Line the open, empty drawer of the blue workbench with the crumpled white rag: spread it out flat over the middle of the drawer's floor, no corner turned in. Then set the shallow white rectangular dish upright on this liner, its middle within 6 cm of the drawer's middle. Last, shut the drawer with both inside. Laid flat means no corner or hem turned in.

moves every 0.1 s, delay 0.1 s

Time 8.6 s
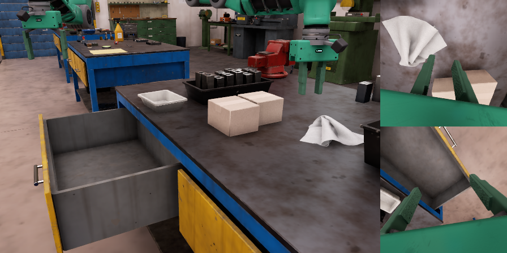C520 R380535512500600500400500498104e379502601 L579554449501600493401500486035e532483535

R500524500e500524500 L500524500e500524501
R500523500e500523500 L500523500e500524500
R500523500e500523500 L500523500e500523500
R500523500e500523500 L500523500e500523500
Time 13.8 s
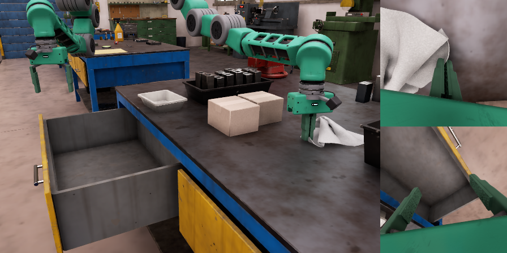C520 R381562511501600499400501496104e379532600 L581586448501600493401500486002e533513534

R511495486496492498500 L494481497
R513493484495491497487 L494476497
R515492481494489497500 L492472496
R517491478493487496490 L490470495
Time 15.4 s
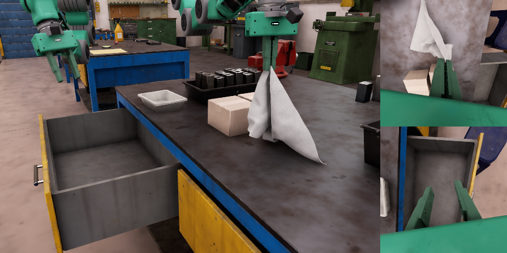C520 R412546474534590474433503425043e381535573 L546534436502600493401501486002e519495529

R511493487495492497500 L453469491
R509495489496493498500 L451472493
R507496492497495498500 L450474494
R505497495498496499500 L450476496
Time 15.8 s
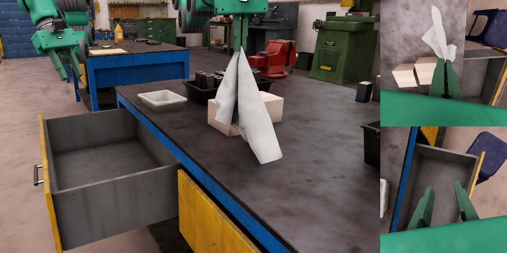C520 R417543468540587472443500418039e382534568 L524521432502600493401501486002e509488525

R503499497499498499500 L449478498
L447479499
R500500500 L446483502500501501500e477488501
L445485504e476490504
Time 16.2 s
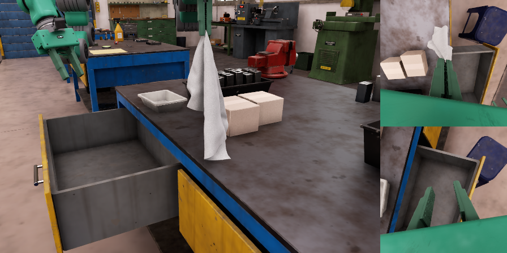C520 R418543467541587472444500417039e382534567 L506514432502600493401501486002e502485524

L445488507499502501500
L445490509498503501500
L446492511498504501500
L446492512497504501500
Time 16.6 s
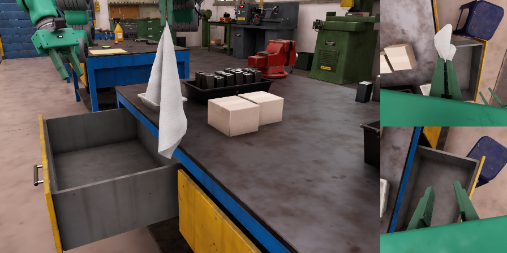C520 R417543468541587472444500417039e382533568 L481508435500600490401499490002e490484527

L447494513497505501500
Re500501500 L449495514497506501500e480506512
L454497515497506501500e482506512
L459498514497506501500e484508512
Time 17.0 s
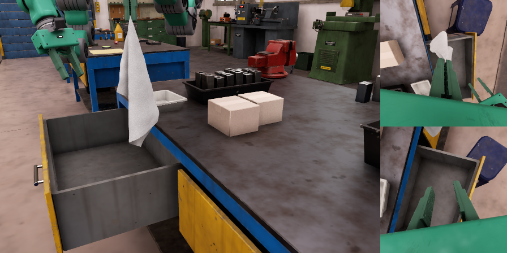C520 R417543468541587472444500417039e382534567 L461506441498599486400498497002e482487532

Re500502498 L465499513497505502500e487510510
L470498512497505502500
L475499510497504501500
L479500508498504501500
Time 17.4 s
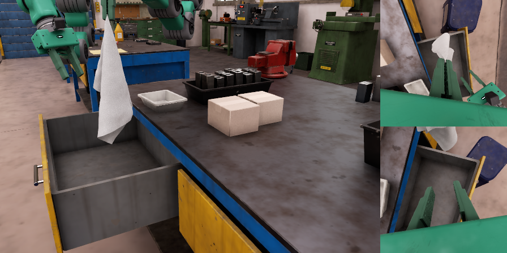C520 R418543468542587472444500417039e382534567 L449506446495598481400496504002e477491535

L485501505
L490500504499502500500
L495500502
hold
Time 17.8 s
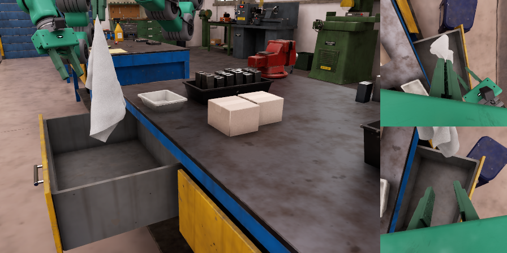C520 R417543467541587472444500417039e382534567 L444506447495598480400496507002e475492537

hold
hold
hold
B499496505
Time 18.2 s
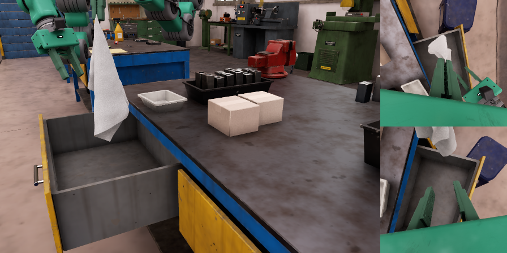C520 R417543467541587472444500417039e382534567 L444506447495598480400496507002e475492537

B499488513
B498478525
B497469535
B496460545
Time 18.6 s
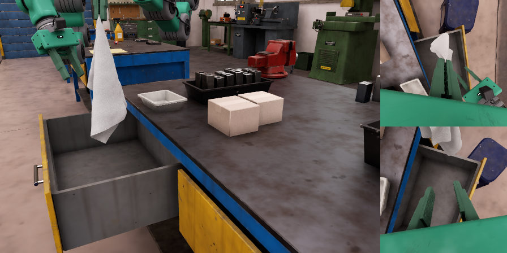C520 R418543467543587474448500414039e379534565 L446506448496598480400496502002e473492538

B496452554
B496446561
B496440568
B496436573
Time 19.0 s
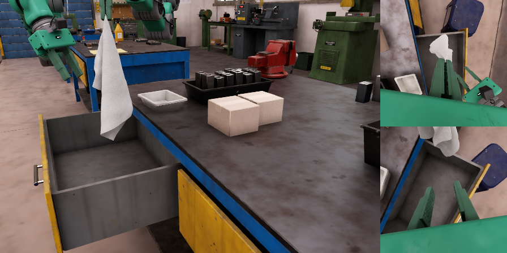C520 R418543466546587482463500407039e364534557 L448506452499598479401496486002e462492545

B496432577
B496430580
B497428582
B497429581
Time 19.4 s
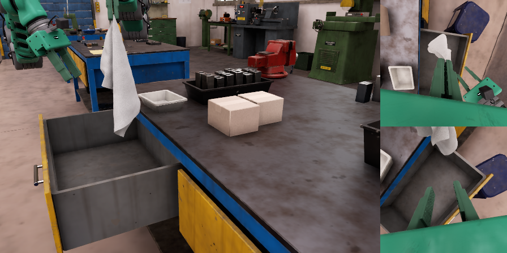C520 R419543465549587494488500401039e342534537 L452506459504598480408496461002e439492553

B496430579
B496434576
B496438571
B496444563
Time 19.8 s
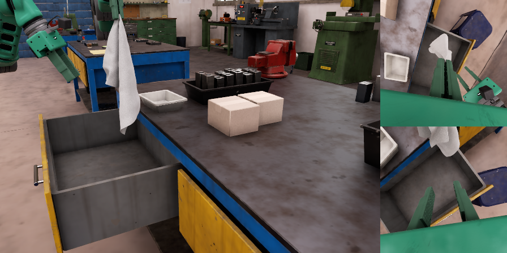C520 R420543464549587504508500400039e332534522 L453506465508598481418496444002e425492554

B496450557
B497458548
B497466538
B498475529
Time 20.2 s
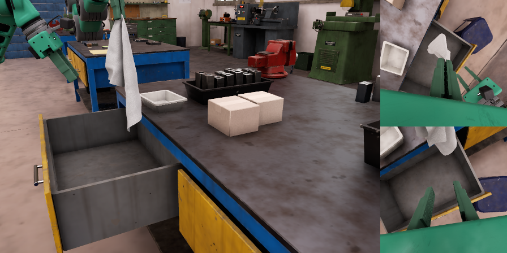C520 R421543463548587512524500403039e324534506 L454506469511598482428496431002e410492553

B498485518
B499493508
hold
hold
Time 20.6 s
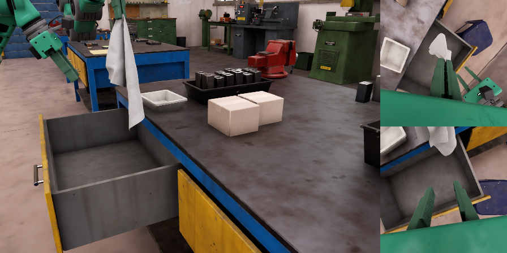C520 R421543463548587514528500404039e322534499 L454506471512598483431496428002e405492552

hold
hold
hold
hold
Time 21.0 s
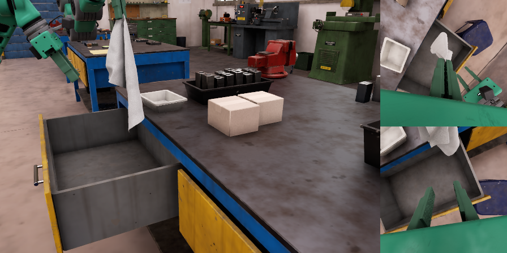C520 R421543463548587514528500404039e322534500 L454506471512598483431496428002e405492552

hold
hold
hold
hold
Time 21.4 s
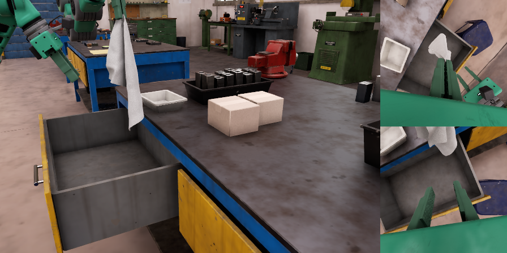C520 R421543463548587514528500404039e322534499 L454506470512598483431496428002e405492552

hold
hold
hold
hold
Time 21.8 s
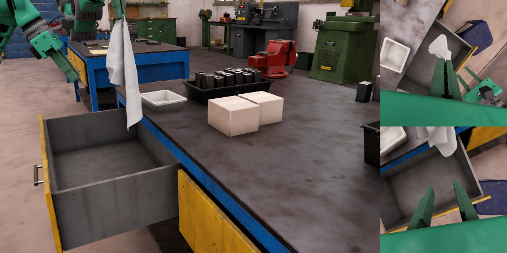C520 R421543463548587514528500404039e322534499 L454506470512598483431496428002e405492552

hold
hold
hold
hold
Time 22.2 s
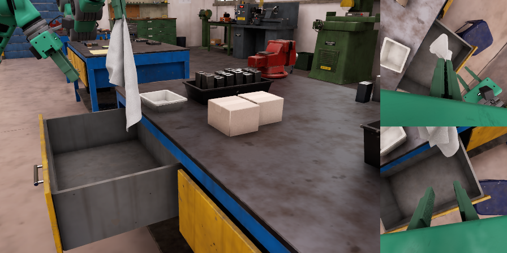C520 R421543463548587514528500404039e322534499 L454506470512598483431496428002e405492552

hold
hold
hold
hold
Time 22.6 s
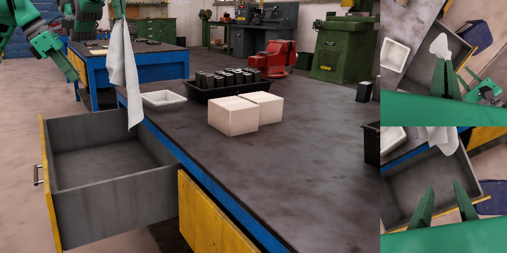C520 R421543463548587514528500404039e322534499 L454506470512598483431496428002e405492552

hold
hold
hold
hold
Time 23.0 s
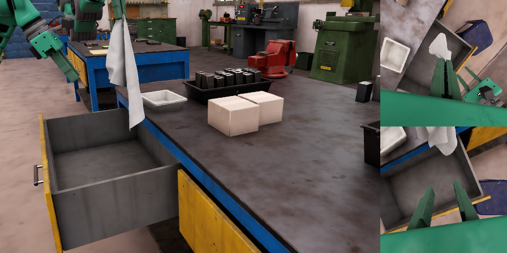C520 R421543463548587514528500404039e322534499 L454506470512598483431496428002e405492552

hold
hold
hold
hold
hold
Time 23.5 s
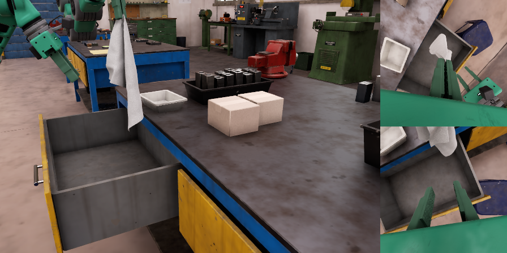C520 R421543463548587514528500404039e322534499 L454506470512598483431496428002e405492552

hold
hold
hold
hold
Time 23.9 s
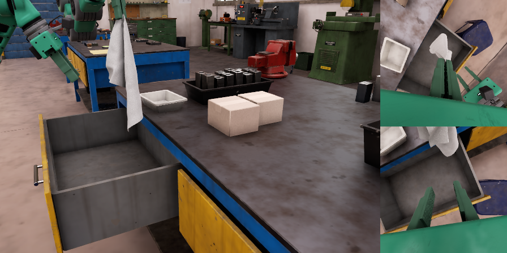C520 R421543463548587514528500404039e322534499 L454506470512598483431496428002e405492552

hold
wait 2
R502500501500503500500
R505501503500508500500
R508502505500513500500
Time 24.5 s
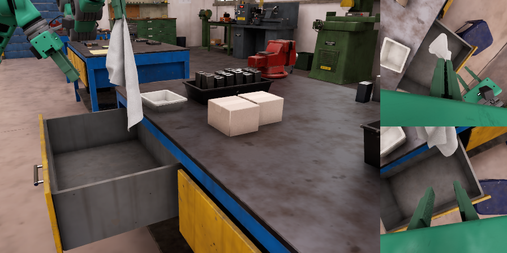C520 R422543463549587512524500403039e322535500 L454506470512598483431496428002e405492552

R509503506500517500500
R510502507500518500500
R510502506500519500500
R511502506500520500500
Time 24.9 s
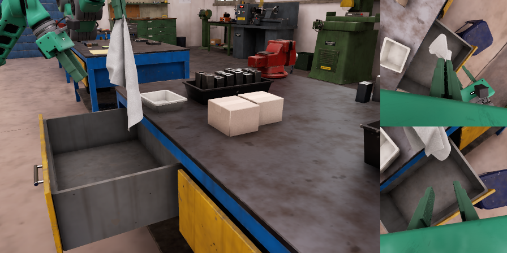C520 R426544466550587500500500400039e322537503 L454506471512598483431496428002e405492552

R511502506500520500497
R510503507500519500500
R510502507500519500500
R509502507500519500500
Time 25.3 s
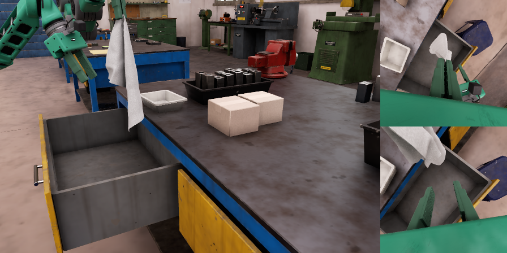C520 R430545468548587487473500404039e324538505 L454506471512598483431496428002e405492552

R510502507500519500500
R510502506499519500500
R510502505499518500500
R513503500500514500500
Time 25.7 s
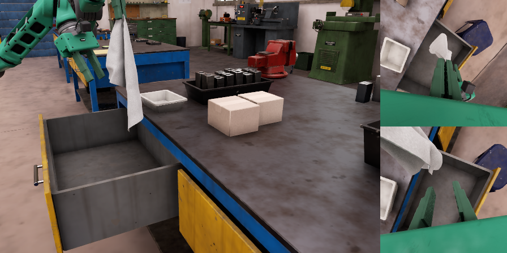C520 R434546471543587474449499414036e328538507 L454506470512598483431496428002e405492552

R516503494500509499500
R520503489500505500500
R520502487500502500497
R515501489
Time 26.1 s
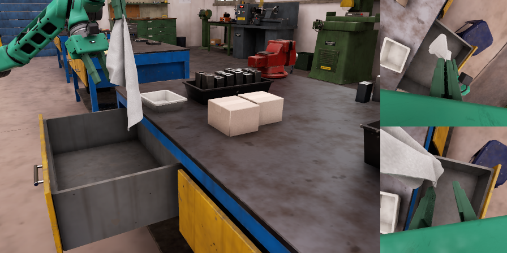C520 R441547467540587471441500419036e335536506 L454506470512598483431496428002e405492552

R508501494
R502501498
hold
hold
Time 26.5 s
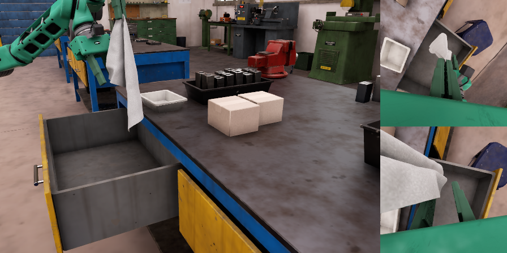C520 R443547466540587471441500419033e336535505 L454506471512598483431496428002e405492552

R501500500500500500480
hold
R500500500
hold
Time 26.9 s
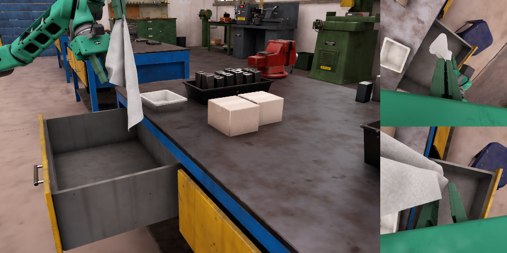C520 R443547466540587471441500419016e336535505 L454506470512598483431496428002e405492552

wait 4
R500500500500500500487
hold
hold
hold
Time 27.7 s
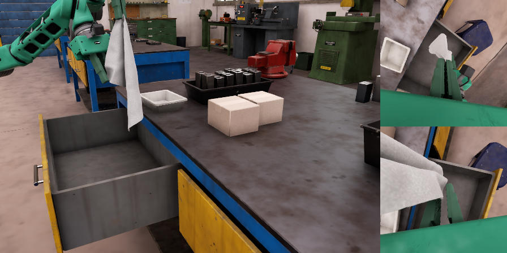C520 R443547466540587471441500419012e336535505 L454506470512598483431496428002e405492552

hold
hold
hold
hold
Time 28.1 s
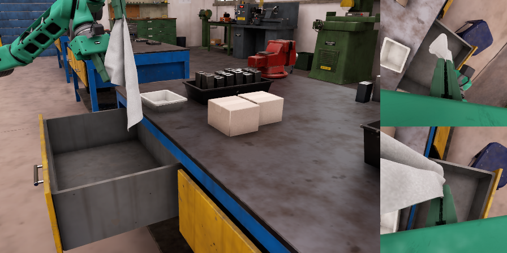C520 R443547466540587471441500419002e336535505 L454506470512598483431496428002e405492552

hold
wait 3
R500500500500499500500 L500501500
R499501499500497500500 L500503500
R498502498500495501500 L500506500501500500500
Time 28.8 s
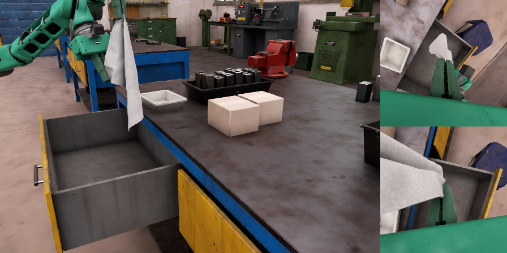C520 R443547466541587471442500418001e336535505 L454506471512598483431496428002e405492552

R497503498500494501500 L501508500501500501500
R497504498500492502500 L501510500501500501500
R497505498500490502500 L502512501501500501500
R496506497501487503500 L501515501502501501500
